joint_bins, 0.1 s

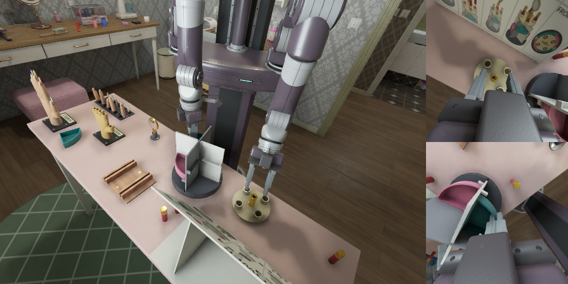R joints -22 24 39 110 32 8 48, 320 -68 142, -3 6 -100, -85 -53 -1, 3. L joints 0 41 37 108 -5 -37 -1, 450 179 102, 52 -5 -85, -10 -100 0, 46. Torso joints 783. Base. Camera 871 96 618, -74 -12 -66, -24 97 9

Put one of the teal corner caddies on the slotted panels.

128 128 129 127 129 128 127 0 128 128 128 128 128 128 128 126 128 128 128 128
